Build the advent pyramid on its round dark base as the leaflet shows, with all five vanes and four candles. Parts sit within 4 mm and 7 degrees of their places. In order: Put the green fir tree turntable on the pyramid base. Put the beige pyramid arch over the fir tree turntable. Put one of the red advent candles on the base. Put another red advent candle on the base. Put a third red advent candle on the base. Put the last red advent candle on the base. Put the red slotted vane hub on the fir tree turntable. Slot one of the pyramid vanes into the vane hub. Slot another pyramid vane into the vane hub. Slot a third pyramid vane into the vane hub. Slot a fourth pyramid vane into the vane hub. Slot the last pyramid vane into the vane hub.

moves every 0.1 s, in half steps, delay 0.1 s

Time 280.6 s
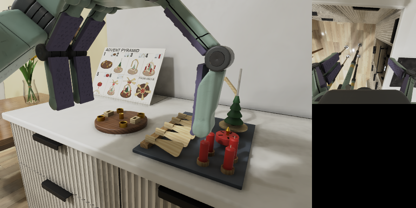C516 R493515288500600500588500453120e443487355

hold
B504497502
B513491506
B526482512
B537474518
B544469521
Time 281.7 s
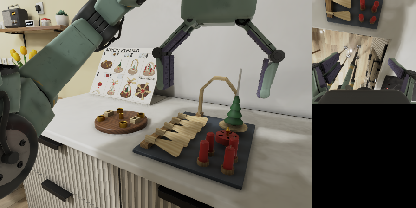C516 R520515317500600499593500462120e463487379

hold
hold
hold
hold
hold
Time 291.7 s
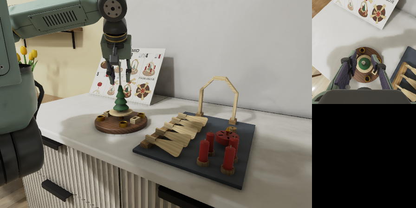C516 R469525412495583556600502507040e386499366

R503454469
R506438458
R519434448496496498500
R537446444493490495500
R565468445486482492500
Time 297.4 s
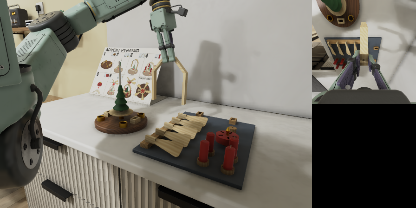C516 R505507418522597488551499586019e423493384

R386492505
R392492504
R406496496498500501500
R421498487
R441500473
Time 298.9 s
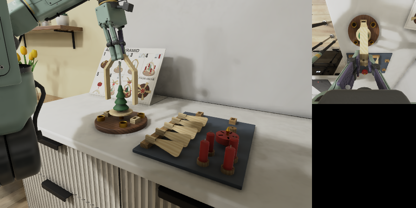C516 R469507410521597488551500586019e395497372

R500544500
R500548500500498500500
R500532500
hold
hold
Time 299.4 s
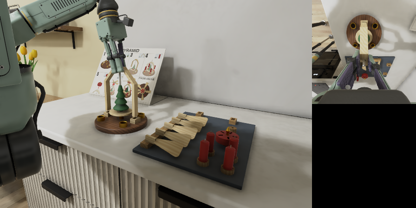C516 R469517410521597488550500586019e392502373

hold
R500502500
R500504500501502502500
R498510501e494496494
R499516498e489492488
R499524498e488494486
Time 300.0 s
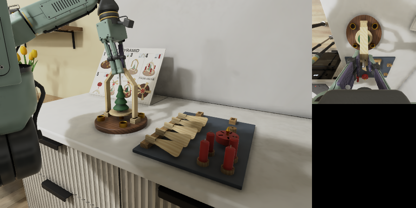C516 R469518410520597488551500586019e391501372

R500526500e489496488
R500518500e493498492
hold
R500502500
hold
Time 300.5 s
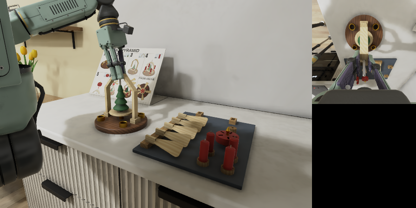C516 R469522410521597488551499586019e389501370

R500502500500500500521
hold
hold
hold
hold
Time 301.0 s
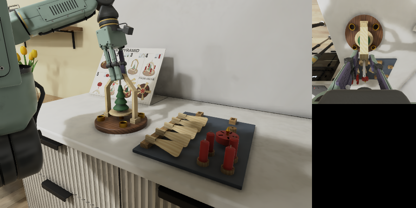C516 R469523410521597488551500586037e389501370

hold
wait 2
R509496495
R521490488
R543484474
R561482461499502498500
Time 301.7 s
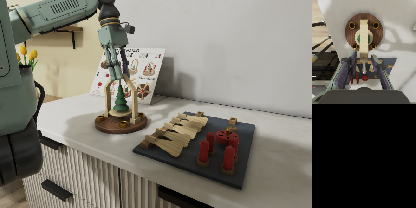C516 R472521408521597488551500586040e391499371

R575494446496508498500
R579508437495512496500
R586524428493516492500
R584532425492518491500e531512526
R584538425491518492500
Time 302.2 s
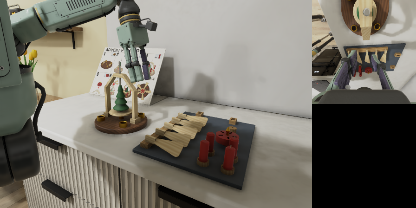C516 R491522394522596484558500582040e399498376

R586538424490520490500
R587540423490520490500
R584538425491518492500
R586538421492518491500
R585538422491520489500e567520529
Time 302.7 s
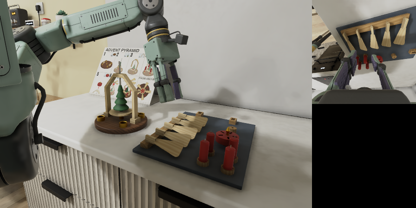C516 R516533372525592471572502569040e416503386

R579534428491518489500e567518524
R572532436492516491500
R551524455494510494500
R533514472495506496500
R514506488
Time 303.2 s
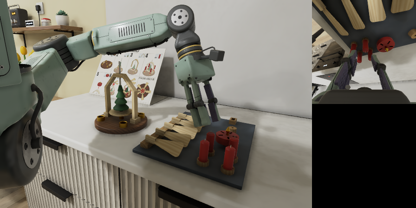C516 R533541356527588462581501559040e430507391

R505502497499502498500
hold
hold
R500526500500500500496
R500550500501498497500
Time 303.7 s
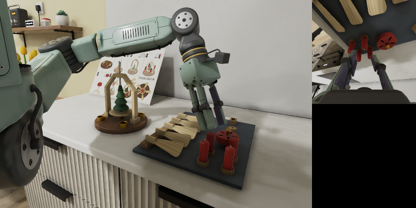C516 R534541355527588461582501557040e431509391

R501554502
R498542501500500500500
R500526500
hold
hold
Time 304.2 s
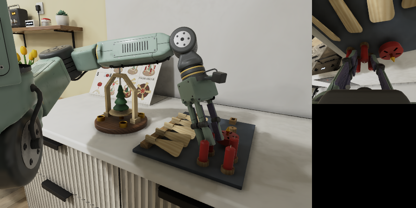C516 R535552355528588461582500558036e429513392

hold
hold
R500500500500500500464
hold
hold
hold
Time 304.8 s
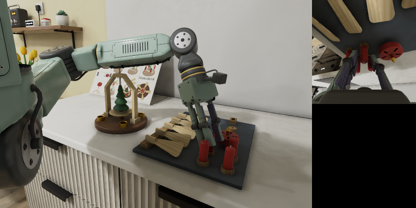C516 R535552355528588461582500558032e429513392

hold
hold
hold
hold
R500498500
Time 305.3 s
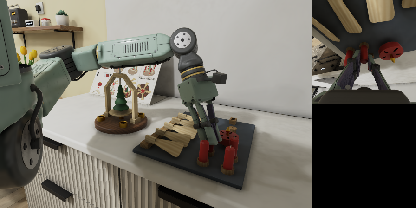C516 R535552355528588461582500558018e429513392

R500490500
R500478500
R498460504
R494448510
R483450530
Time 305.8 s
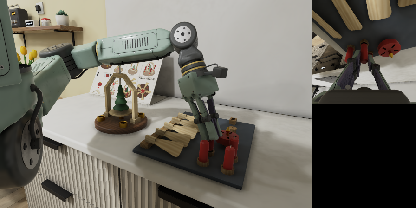C516 R534546356528588461582500558018e429510391

R468464553
R451480580
R442494597e449514492
R437500604
R436502605
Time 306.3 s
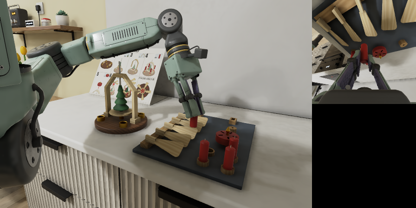C516 R523539374528587461582500558018e419513390

R437504607
R437504607
R436504610
R438502606
R435504604e493488495
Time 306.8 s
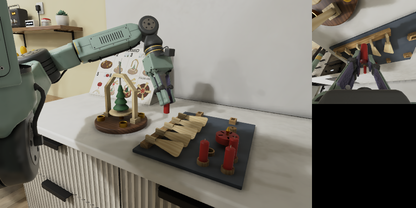C516 R506540403528587460582500558018e413517389

R432504598e490474490
R421504584e484474488
R409506567e470472480
R395508550e457482476
R392510533e449486471
